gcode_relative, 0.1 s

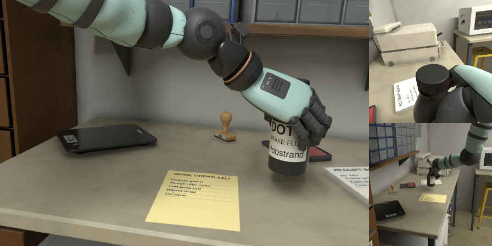R 584 -136 1026, 63 16 -76, 25 -97 0, 54, tips 15 13 124, 23 79 125, 5 84 125, -14 83 121, -34 75 109. Base. Camera 45 -416 1170, 68 69 -25, 72 -69 4

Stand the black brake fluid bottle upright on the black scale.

G91 G1 X-0.2 Y0.0 Z0.3 A0.0 B0.0 C0.0 S39.0
